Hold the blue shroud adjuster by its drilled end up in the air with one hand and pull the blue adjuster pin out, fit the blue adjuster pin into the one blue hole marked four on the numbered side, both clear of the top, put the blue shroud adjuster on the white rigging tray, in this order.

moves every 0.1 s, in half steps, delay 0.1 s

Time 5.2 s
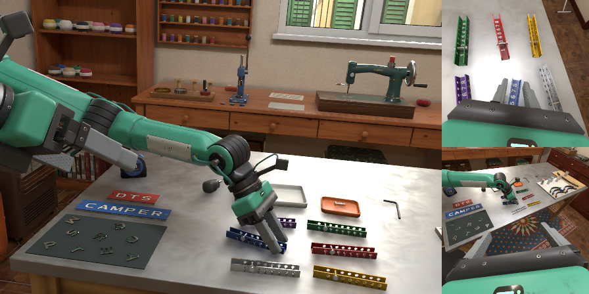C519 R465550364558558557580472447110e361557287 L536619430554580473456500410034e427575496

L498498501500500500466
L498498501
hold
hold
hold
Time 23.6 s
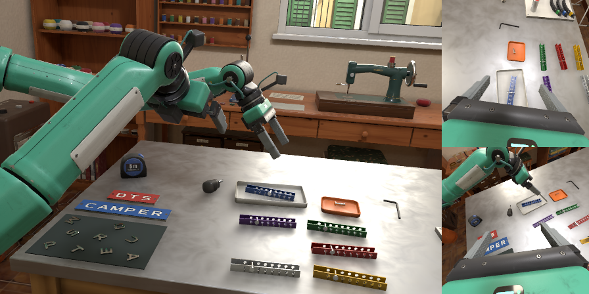C519 R490557440527564572592504461110e424572341 L542588492557580481468501405110e426568536

hold
hold
hold
hold
hold
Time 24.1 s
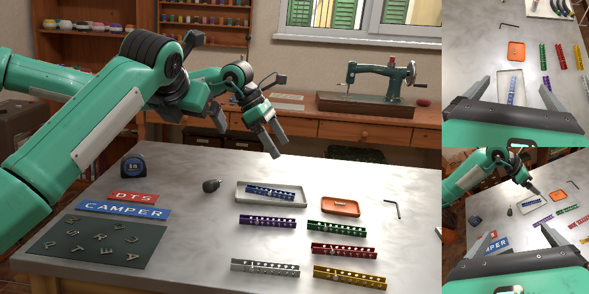C519 R490557440527564572592504461110e424572341 L542588492557580481468501405110e426568536

done
